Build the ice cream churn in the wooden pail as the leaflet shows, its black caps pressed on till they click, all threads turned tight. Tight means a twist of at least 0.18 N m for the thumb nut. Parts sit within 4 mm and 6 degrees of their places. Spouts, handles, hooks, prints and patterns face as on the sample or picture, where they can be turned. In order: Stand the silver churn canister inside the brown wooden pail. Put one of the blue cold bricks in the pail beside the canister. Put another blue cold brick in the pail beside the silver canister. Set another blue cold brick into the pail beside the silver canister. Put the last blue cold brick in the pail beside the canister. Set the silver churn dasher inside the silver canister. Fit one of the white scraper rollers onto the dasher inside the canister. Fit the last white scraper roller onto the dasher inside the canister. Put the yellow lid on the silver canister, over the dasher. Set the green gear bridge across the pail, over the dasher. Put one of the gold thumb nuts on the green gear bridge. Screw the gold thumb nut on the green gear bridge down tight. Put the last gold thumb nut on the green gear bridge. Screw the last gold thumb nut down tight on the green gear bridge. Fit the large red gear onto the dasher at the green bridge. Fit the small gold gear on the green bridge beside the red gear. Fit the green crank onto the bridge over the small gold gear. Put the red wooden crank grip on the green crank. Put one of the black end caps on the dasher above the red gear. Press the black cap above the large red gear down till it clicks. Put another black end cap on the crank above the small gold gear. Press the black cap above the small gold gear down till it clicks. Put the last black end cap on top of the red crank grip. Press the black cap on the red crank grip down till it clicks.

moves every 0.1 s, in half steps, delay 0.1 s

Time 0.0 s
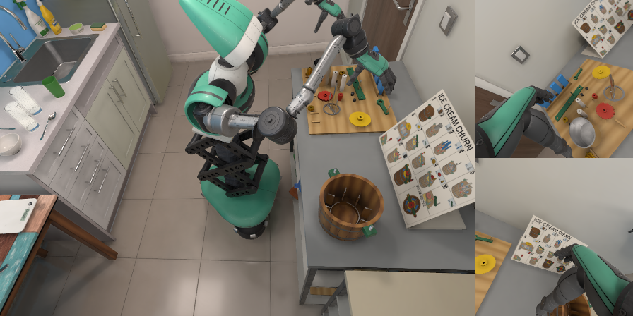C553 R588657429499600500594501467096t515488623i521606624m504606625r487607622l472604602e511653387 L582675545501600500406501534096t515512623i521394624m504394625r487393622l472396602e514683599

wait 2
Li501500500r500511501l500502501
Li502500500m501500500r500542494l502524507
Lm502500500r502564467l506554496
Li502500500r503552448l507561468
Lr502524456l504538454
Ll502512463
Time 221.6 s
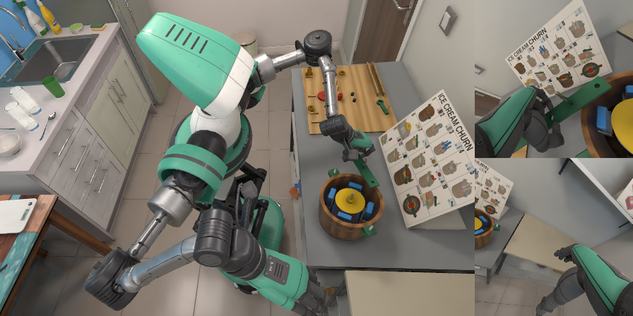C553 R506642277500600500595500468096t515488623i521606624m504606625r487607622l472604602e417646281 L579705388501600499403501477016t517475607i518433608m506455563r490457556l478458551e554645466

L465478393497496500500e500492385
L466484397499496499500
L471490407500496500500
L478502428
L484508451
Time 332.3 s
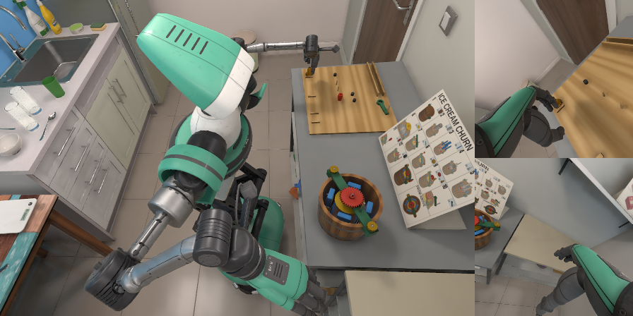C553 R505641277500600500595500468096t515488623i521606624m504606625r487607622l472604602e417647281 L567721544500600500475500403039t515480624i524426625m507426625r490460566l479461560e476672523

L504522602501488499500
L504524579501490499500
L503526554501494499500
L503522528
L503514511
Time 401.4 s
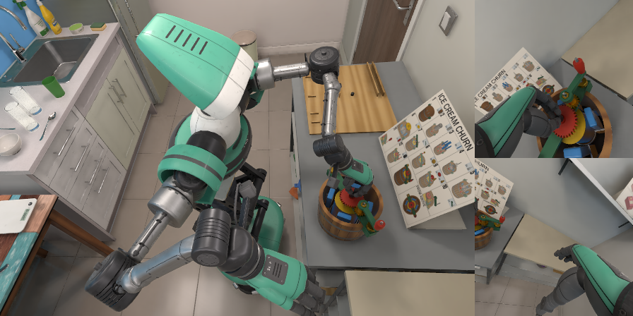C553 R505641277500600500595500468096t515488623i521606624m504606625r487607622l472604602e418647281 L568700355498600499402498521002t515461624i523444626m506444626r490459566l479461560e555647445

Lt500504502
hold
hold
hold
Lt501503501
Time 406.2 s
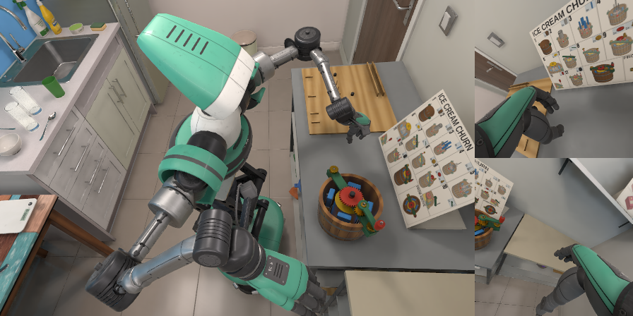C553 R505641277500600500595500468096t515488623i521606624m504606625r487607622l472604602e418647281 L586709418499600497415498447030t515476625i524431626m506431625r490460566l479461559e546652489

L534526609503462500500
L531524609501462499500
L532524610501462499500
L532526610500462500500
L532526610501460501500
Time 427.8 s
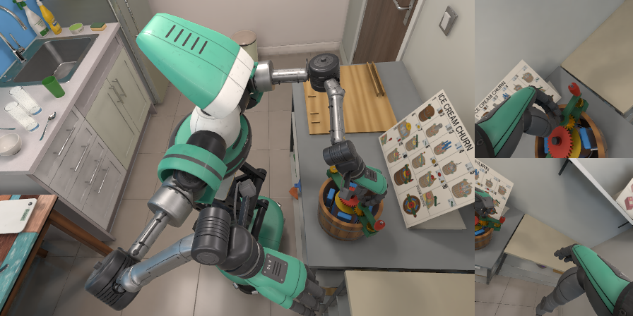C553 R505641277500600500595500468096t515488623i521606624m504606625r487607622l472604602e418647281 L572693343499600500402499521000t516458623i523446625m506447623r490459561l478460555e553645433

Lt500514502i501490501m501488503r500500502l500500502
Lt500516503m500494501r500500502l500500502
Lt501517503r500500502
Lt501518503r500500502l500500501
Lt501519503
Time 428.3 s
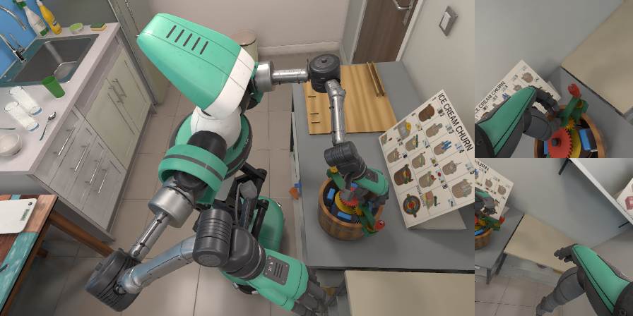C553 R505641277500600500595500468096t515488623i521606624m504606625r487607622l472604602e418647281 L573693342499600500402499521014t514463622i524435625m506434626r490459564l478460558e553645433

L499508499t500508502r500501501
L500502500t500496500r500501501l501501501
L500506500t500492499
L500512500
L500512500
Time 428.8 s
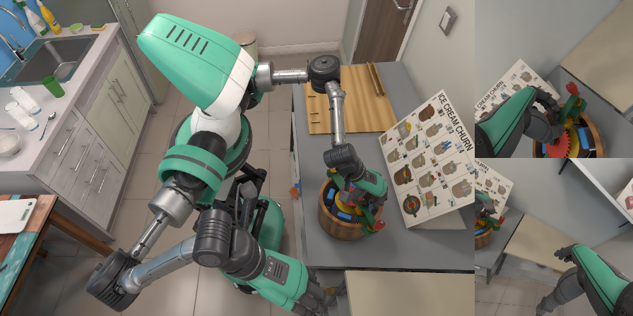C553 R505641277500600500595500468096t515488623i521606624m504606625r487607622l472604602e418647281 L572695342499600500402499521026t515475625i524434625m506434626r490460566l479461559e553646433

L500508500
hold
L499504501t500498500i500503500m500503500
Lt500496500i500505500m500505500
Li500506500
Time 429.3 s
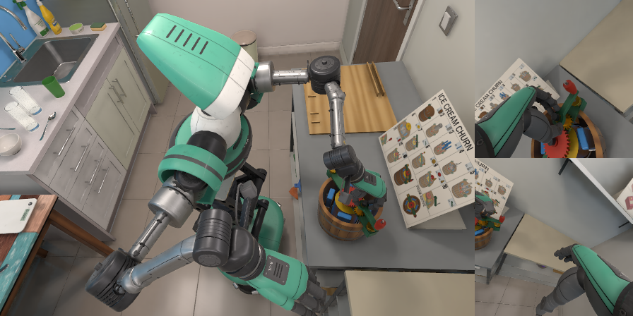C553 R505641277500600500595500468096t515488623i521606624m504606625r487607622l472604602e418647281 L572696342499600500402499521022t515472624i524435626m506435625r490460566l479461559e553646433

Lt500496500i500506500m500505500
Lt500496500i499507499m500506499
Lt500496500i499502499m500506499
Lt500499500i499504499m500502499
Lt500494498i499506498m500504498r500500499l500500499
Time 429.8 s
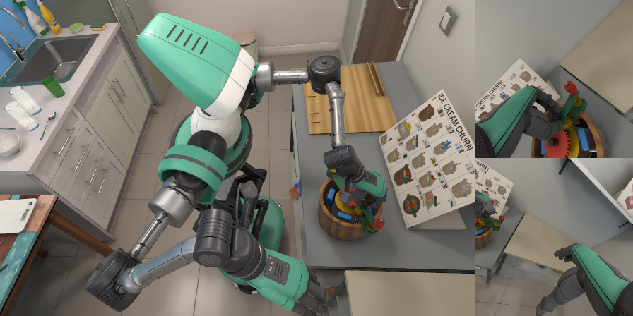C553 R506641277500600500595500468096t515488623i521606624m504606625r487607622l472604602e418647281 L573696342499600500402499521014t516468625i524439626m506438626r490460566l479461559e553646433

Lt500489496i499509497m500507497r500500497l500500497
Lt501486496i498510497m500509497
Lt501486496r500500497
Lr500500497l501499498
Li499509497l501499498
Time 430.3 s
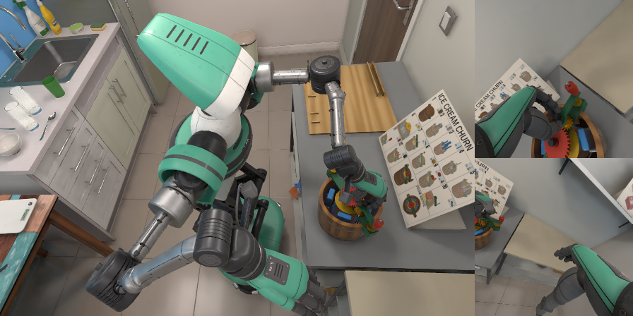C553 R506641277500600500595500468096t515488623i521606624m504606625r487607622l472604602e418647281 L573696342499600500402499521013t515467624i523440626m507438626r490460563l479461557e553646433

Lr500500497l501499498
Lr500500497l500500498
hold
Lr500499498l500500498
hold
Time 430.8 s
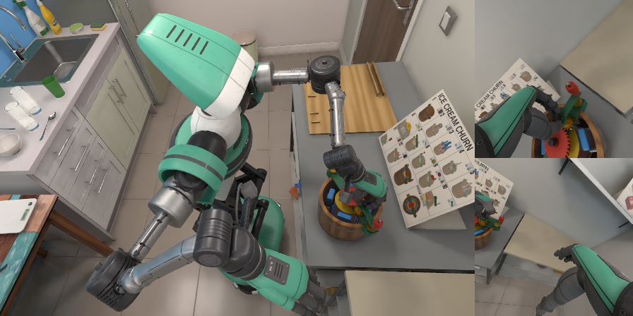C553 R505641277500600500595500468096t515488623i521606624m504606625r487607622l472604602e418647281 L573696343499600500402499521013t515467624i524441626m507438626r491460558l479460553e553646433

hold
Lr499499499l500499499
L496502499
L497500500
L497496500r500499499l500499499
L496492501
L497490500
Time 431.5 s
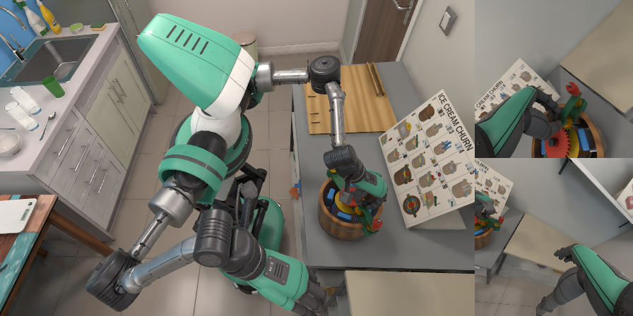C553 R506642277500600500595500468096t515488623i521606624m504606625r487607622l472604602e418647281 L573696342499600500402499521012t514467624i524441626m507438626r490458557l478459551e553646433

L497488500
L499488499t502493498i499504499m499503498r500499499
L500490500m500500499
L500492500
Lt502492498i499507498m500503500
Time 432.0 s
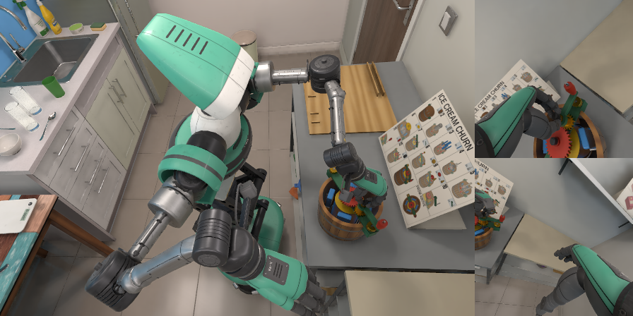C553 R505641277500600500595500468096t515488623i521606624m504606625r487607622l472604602e418647281 L572694342499600500402499521007t514464624i524443625m506442624r490457556l478458551e553645433

L500496500
hold
hold
Lt503491497
hold
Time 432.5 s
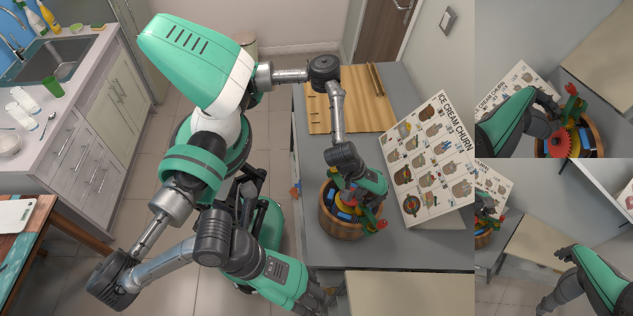C553 R505641277500600500595500468096t515488623i521606624m504606625r487607622l472604602e418647281 L572693342499600500402499521007t514465624i524443625m506442625r490457556l478458551e553645433

hold
L499496501
L499494501
L500488500
L500486500
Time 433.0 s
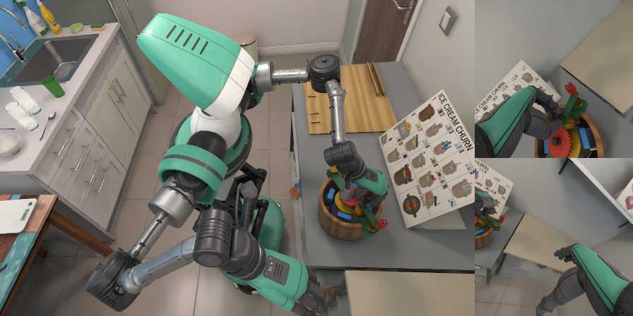C553 R505641277500600500595500468096t515488623i521606624m504606625r487607622l472604602e418647281 L572692342499600500402499521007t514464624i524443626m506442625r490457556l478458551e553645433

L500488500
L500492500
Li498507498
hold
hold
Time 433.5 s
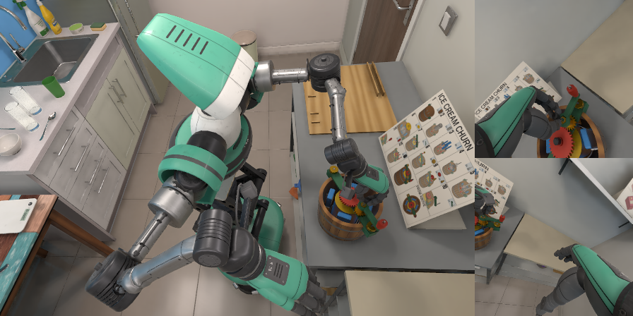C553 R505642277500600500595500468096t515488623i521606624m504606625r487607622l472604602e418647281 L572690342499600500402499521007t514464624i524443626m506442625r490457556l478458551e553644433

hold
hold
L499502501499500496500
L497504503497500494500
L499510504494500492500
L497514506491500489500
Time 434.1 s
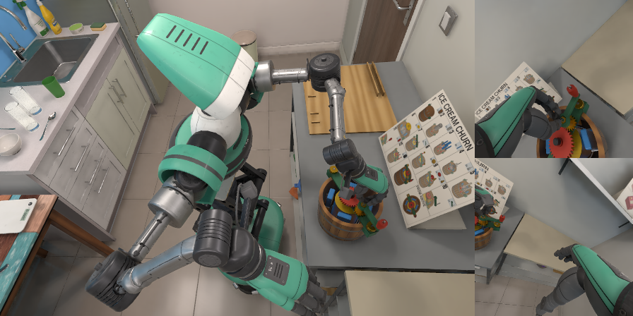C553 R505642277500600500595500468096t515488623i521606624m504606625r487607622l472604602e418647281 L572690342501600500402501521007t514464624i524443626m506442625r490457556l478458551e553644433

L499514504e503500511
L499510501i498508497m500502499
hold
hold
hold
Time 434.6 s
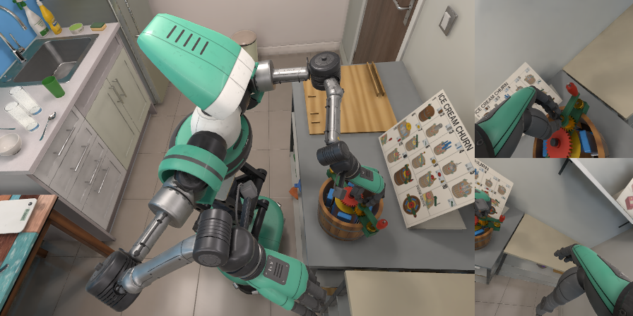C553 R505641277500600500595500468096t515488623i521606624m504606625r487607622l472604602e418647281 L572693343506600496402507521007t514465624i523443626m506442625r490457556l478458551e553645435

hold
L500502500
L500504500
L500506500
L500508500
L500510500
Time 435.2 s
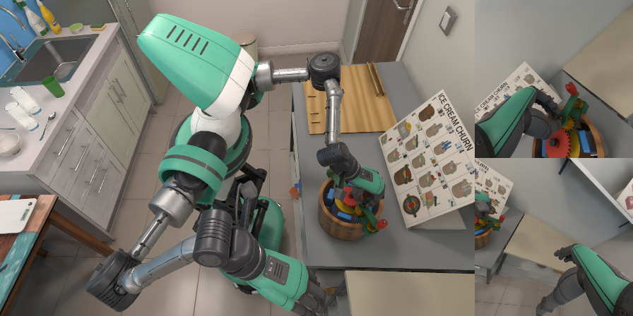C553 R505642277500600500595500468096t515488623i521606624m504606625r487607622l472604602e418647281 L572694343506600496402506521007t514465624i523444626m506442625r490457556l478458551e553645435

L499508501
L499506501
hold
hold
hold
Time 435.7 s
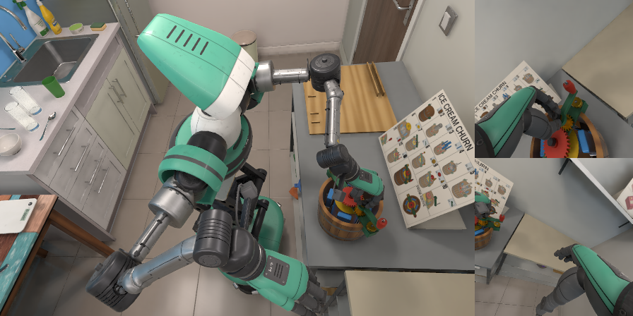C553 R505642277500600500595500468096t515488623i521606624m504606625r487607622l472604602e418647281 L572696343506600496402506521007t514464624i523443626m506442625r490457556l478458551e554646435

hold
Lt502493498i499507497m500501499
Lt501497499i500503499m500501500
Lt500501500i500499500m500499500
Lm500499500
Lt500502500i499498500m500498500
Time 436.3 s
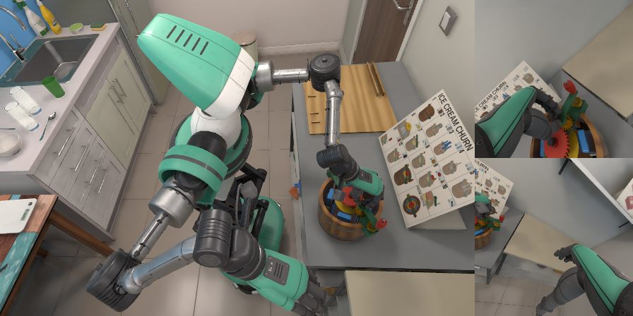C553 R505642277500600500595500468096t515488623i521606624m504606625r487607622l472604602e418647281 L572696343506600496402506521009t514465624i524442626m506441625r490457556l478458551e554646435

Lt500503500i499498500m500497500
Lt500503500i499498500m500497500
Lt500503500i500498500m500497500
hold
Lt500501500
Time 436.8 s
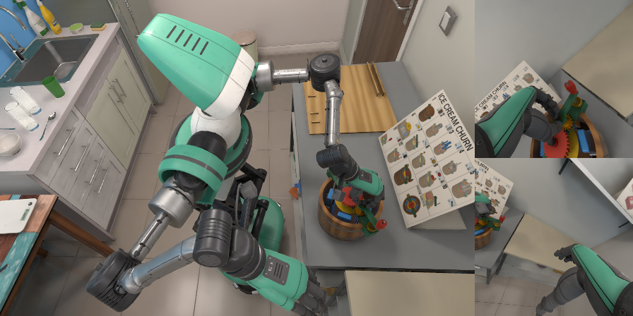C553 R505642277500600500595500468096t515488623i521606624m504606625r487607622l472604602e418647281 L572696343506600496402506521016t514469624i523439626m506437625r490457556l478458551e554646435

L500498500
L501490499503500506500
L501480499506500511500r500500501l500500501
L501478499t501499500i500499499r500502504l500502504
L500482500504500504500r500503505l500501503
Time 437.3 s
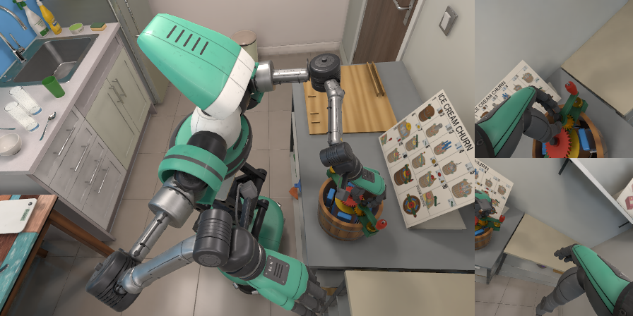C553 R505641277500600500595500468096t515488623i521606624m504606625r487607622l472604602e418647281 L572694343501600498402501521017t514469624i523438626m506437625r490457556l478458551e553645434

L501490501501500501500t501500501r500502506l500501504
hold
Ll501502504
Lt500498500i500501500m500502500r500500504l501501504
Lt500494500i500504500m500505500
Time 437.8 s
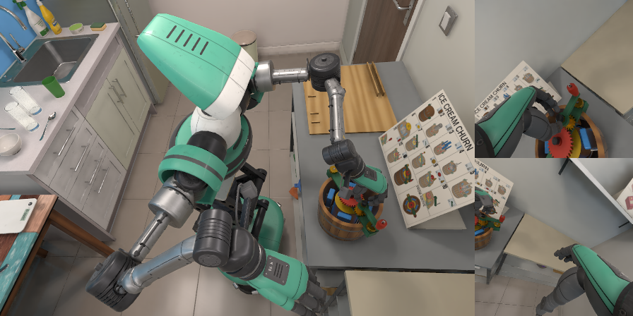C553 R505642277500600500595500468096t515488623i521606624m504606625r487607622l472604602e418647281 L572692343500600499402500521017t515469625i523437625m506437625r490460563l478461557e553645434

hold
Lt500495500i500504500m500505500l500500501
Li500504500m500504500
Lt500496499i500501500m500502499
Lt500499500i500501500m500501500
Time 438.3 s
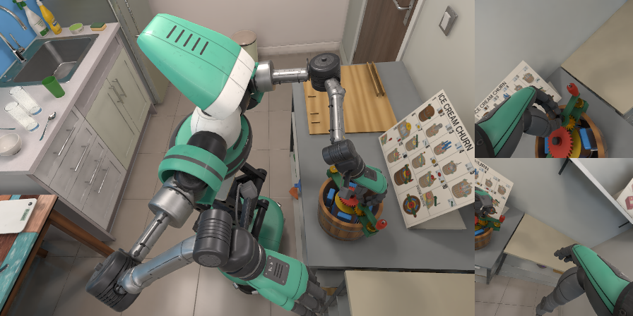C553 R505642277500600500595500468096t515488623i521606624m504606625r487607622l472604602e418647281 L572692343500600499402500521004t515463625i523443625m506444625r490460566l479461560e553645434

Li500501500
Lt500498500i500501500m500501500
L499502499t500495498i500502499m500502499r500500498l500500498
L499506499t500496499r500500497
L500510500l501500497
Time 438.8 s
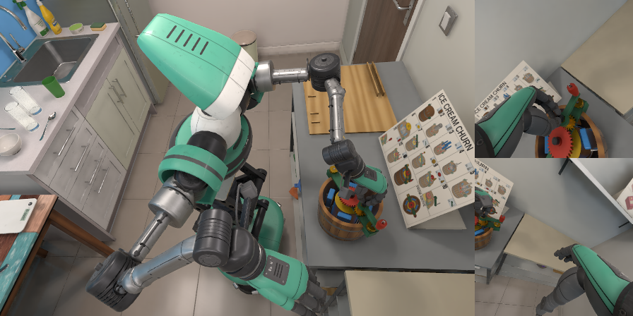C553 R505641277500600500595500468096t515488623i521606624m504606625r487607622l472604602e418647281 L572692343500600499402500521001t515460624i523445625m506444625r490460565l478461559e553645434

L500512500500500503500r500500497
L500514500501500504500l501499498
L501518499501500504500t501498499r500499498l500499498
L501522499501500504500t501497499r500499498
L501526499501500504500m500503499l500500498
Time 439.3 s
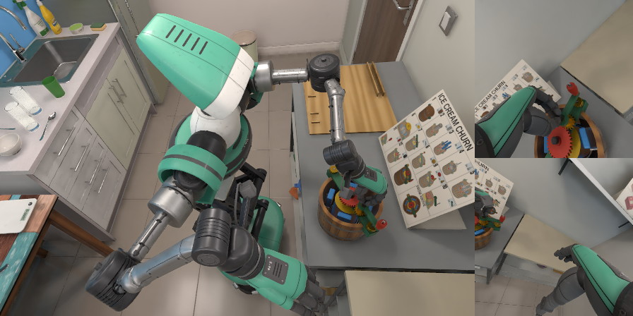C553 R505641277500600500595500468096t515488623i521606624m504606625r487607622l472604602e418647281 L572693343499600499402499521001t515460624i524445624m506444625r490459561l479460555e553645434

L501530499503500506500t501495499i500501500r500499498
L501532499l500500499
L500532497503500506500
Li499501500
hold
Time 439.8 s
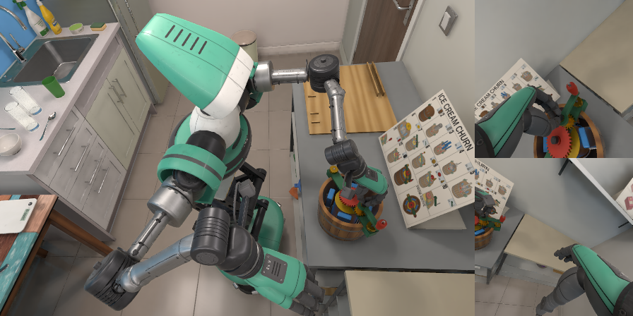C553 R505641277500600500595500468096t515488623i521606624m504606625r487607622l472604602e418647281 L572693343496600499402497520001t514460624i524445624m506443625r490458559l479460554e553646434

hold
L500536500
L500540500
hold
hold
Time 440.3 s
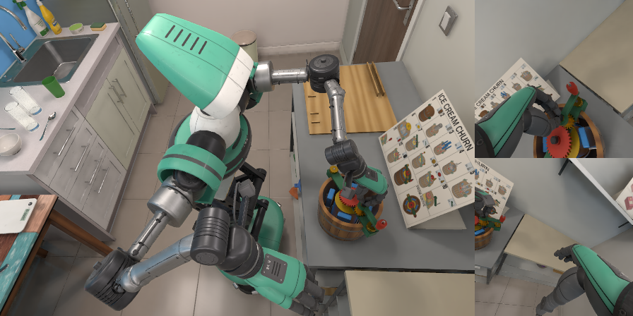C553 R505641277500600500595500468096t515488623i521606624m504606625r487607622l472604602e418647281 L572693343497600498402497520001t514460624i523444624m506443625r490458559l479460554e553646434

hold
L500528497504500501500e499500496
L499516499503500497500
L499506499501500496500
L499496499500500494500t501497499m500503499
Lt500499500i500501500m500501500
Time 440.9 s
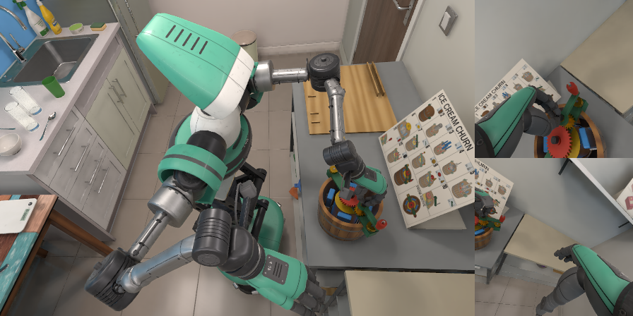C553 R505642277500600500595500468096t515488623i521606624m504606625r487607622l472604602e417647281 L572693343499600499402499520001t514459624i523444625m506443626r490458559l479460554e553645434

L499498499t500501500i500499500m500500499
Lt500502500i500498500m500498500
Lt500502500i500497500m500497500
Lt500503500i500497500m500497500
Lt500507500i500494500m500495500r500500501l500500501
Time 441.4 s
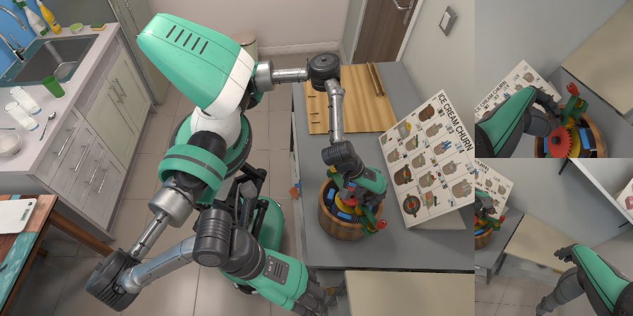C553 R505641277500600500595500468096t515488623i521606624m504606625r487607622l472604602e418647281 L572692343500600499402500520005t514462624i523442625m506441626r490458559l479460554e553644434

L501500501t501509500i500494500m500494499r500501503l500501502
Lr500502503l500501504
Lm500498500r500502503l500501504
Li500499501r500501503
Lt500501501
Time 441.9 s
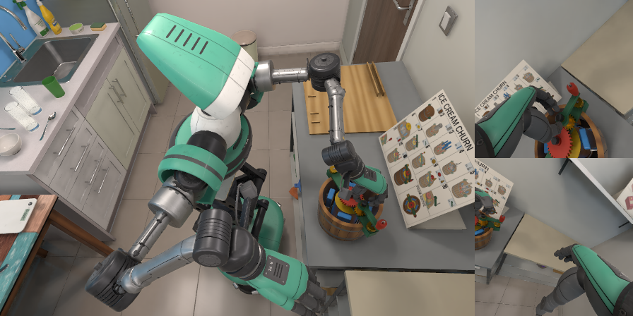C553 R505641277500600500595500468096t515488623i521606624m504606625r487607622l472604602e417647281 L572692343500600499402500520020t515471624i523436625m506435625r491460563l478461558e553644434

Ll501500501
L500506500r500499501
L500510500r500499501
L500512500i500499500
L500508500
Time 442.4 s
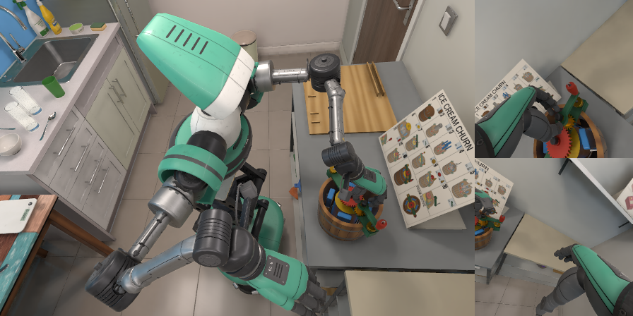C553 R505641277500600500595500468096t515488623i521606624m504606625r487607622l472604602e417647281 L572694343500600499402500520021t514471625i523435626m506435625r491460565l479461559e553645434

hold
hold
Lt501495500i500504500m500503500
Lt501493500i500506500m500505500
Li500506500m500505500
Lt500494500i500506500m500505500
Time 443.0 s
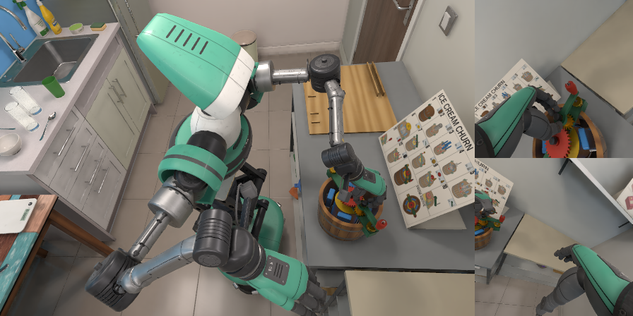C553 R505641277500600500595500468096t515488623i521606624m504606625r487607622l472604602e417647281 L572695343500600499402500520015t515468625i523437626m506437625r491460565l479461559e553645434

Lt500499500i500502500m500505500
Lt500499499m500506499
Lt500493497i500505498m500502498
Lt501487496i499507498m500503498r499500498l500500498
Lt501487496r499500497
Lm499504498l501500497
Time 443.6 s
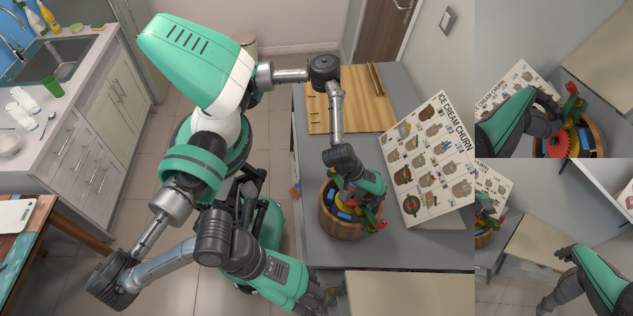C553 R506642277500600500595500468096t515488623i521606624m504606625r487607622l472604602e417647281 L572695343500600499402500520008t515465624i524441626m507442625r490460565l479461559e553645434

Lr500500497
Lt501489497r500500497l501499497
Li499507498
Lr500499497l500500498
Lr500499497l500500498
